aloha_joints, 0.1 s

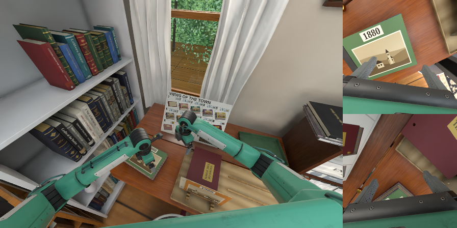R joints 37 26 -53 100 -130 99 -59, 531 -95 115, -4 7 -100, -92 -39 1, 110. L joints 34 26 -59 113 43 -103 -1, 451 94 116, 2 -6 -100, -92 -40 1, 110. Torso joints 737. Base. Head -6 45. Camera 137 20 775, 70 -9 -71, -10 -99 2
[0.588, 0.456, -1.026, 1.973, 0.757, -1.791, -0.016, 1.00, 0.654, 0.453, -0.921, 1.741, -2.274, 1.735, -1.035, 1.00, 0.737, 0.000, 0.000, 0.000, -0.104, 0.787]

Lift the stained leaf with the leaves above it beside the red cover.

[0.542, 0.516, -0.973, 2.025, 0.744, -1.802, 0.101, 1.00, 0.727, 0.347, -0.970, 1.627, -2.280, 1.726, -1.169, 1.00, 0.738, 0.000, 0.000, 0.000, -0.105, 0.790]
